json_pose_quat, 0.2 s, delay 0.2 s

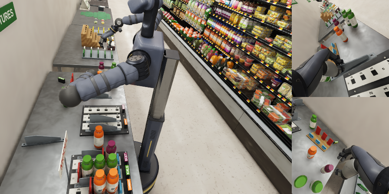R 370 -432 319, 0 0 -100, 91 42 0, 32, tips 15 23 124, 24 70 126, 6 70 125, -10 40 66, -22 40 59. L 351 -4 156, 0 0 -100, -31 95 0, 0, tips 15 -40 124, 24 -53 126, 6 -54 126, -10 -43 56, -22 -41 51. Base. Camera 57 1015 921, -5 -81 -59, -99 -5 16
{"right": {"position": [0.370, -0.432, 0.319], "rotation": [0.000, -0.538, -0.843, -0.001], "gripper": 0.032, "thumb": [0.015, 0.023, 0.124], "index": [0.024, 0.070, 0.126], "middle": [0.006, 0.070, 0.125], "ring": [-0.010, 0.040, 0.066], "little": [-0.022, 0.040, 0.059]}, "left": {"position": [0.351, -0.004, 0.156], "rotation": [0.001, -0.156, 0.988, -0.002], "gripper": 0.000, "thumb": [0.015, -0.040, 0.124], "index": [0.024, -0.053, 0.126], "middle": [0.006, -0.054, 0.126], "ring": [-0.010, -0.043, 0.056], "little": [-0.022, -0.041, 0.051]}, "base": [0.000, 0.000, 0.000]}

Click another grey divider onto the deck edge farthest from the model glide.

{"right": {"position": [0.369, -0.432, 0.319], "index": [0.024, 0.071, 0.126], "ring": [-0.010, 0.040, 0.065], "little": [-0.021, 0.040, 0.059]}, "left": {"position": [0.302, -0.016, 0.101], "rotation": [0.001, -0.127, 0.992, -0.002], "thumb": [0.017, -0.059, 0.117], "index": [0.021, -0.043, 0.122], "middle": [0.005, -0.045, 0.121], "little": [-0.021, -0.041, 0.052]}}
